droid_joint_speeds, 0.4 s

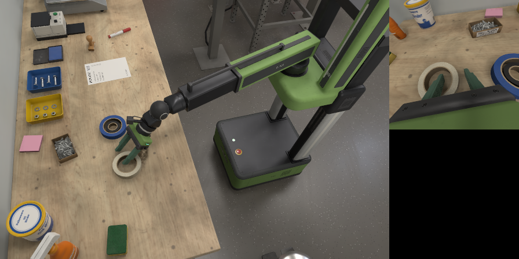R joints -16 211 0 -45 0, 924 257 23, 67 20 -71, 28 -96 0, 58. Torso joints 605. Camera 854 856 1058, -20 -52 -83, -96 28 6

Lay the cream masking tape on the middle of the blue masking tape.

[0.00, 0.000, 0.00, 0.00, 0.00, 0.87, 0.001]
